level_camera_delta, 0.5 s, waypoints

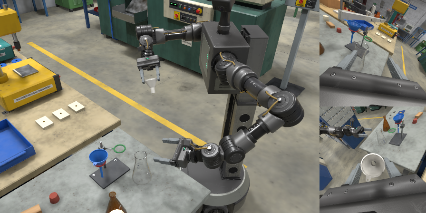R -46 683 1180, 13 52 -85, -98 18 -4, 64. L 3 794 810, -89 24 40, 36 -18 92, 88. Camera 955, 0 58 81, 100 0 0

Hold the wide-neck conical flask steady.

R494493519543496514495 L479524478480485504502
